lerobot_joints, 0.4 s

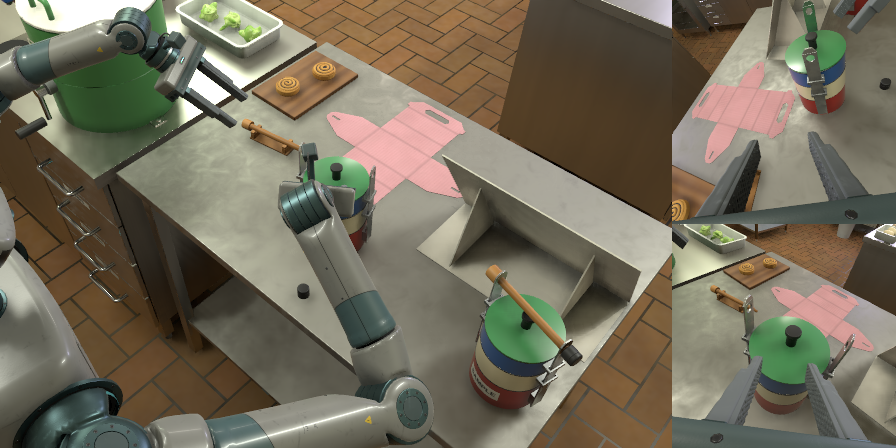R joints 64 18 -53 115 -135 84 34, 661 61 231, 57 51 -64, 67 -74 0, 55. L joints 68 71 -51 109 -86 64 -25, 647 351 258, 52 -49 -70, -81 -55 -21, 61. Torso joints 724. Base. Camera 103 -625 1163, 42 50 -76, 77 -64 1
{"right_j1.pos": 63.9, "right_j2.pos": 18.3, "right_j3.pos": -52.8, "right_j4.pos": 115.4, "right_j5.pos": -134.9, "right_j6.pos": 84.4, "right_j7.pos": 33.6, "right_grip.pos": 43, "left_j1.pos": 67.8, "left_j2.pos": 70.6, "left_j3.pos": -51.4, "left_j4.pos": 109.3, "left_j5.pos": -85.8, "left_j6.pos": 63.9, "left_j7.pos": -24.8, "left_grip.pos": 47, "t1.pos": 723.8, "forward.pos": 0.0, "left.pos": 0.0, "turn_left.pos": 0.0}

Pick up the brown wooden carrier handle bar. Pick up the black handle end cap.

{"right_j1.pos": 52.9, "right_j2.pos": 26.9, "right_j3.pos": -54.4, "right_j4.pos": 124.2, "right_j5.pos": -135.3, "right_j6.pos": 75.9, "right_j7.pos": 27.5, "right_grip.pos": 43, "left_j1.pos": 65.7, "left_j2.pos": 69.2, "left_j3.pos": -57.1, "left_j4.pos": 100.2, "left_j5.pos": -95.9, "left_j6.pos": 63.3, "left_j7.pos": -39.8, "left_grip.pos": 28, "t1.pos": 723.9, "forward.pos": 0.1, "left.pos": -0.1, "turn_left.pos": 0.0}
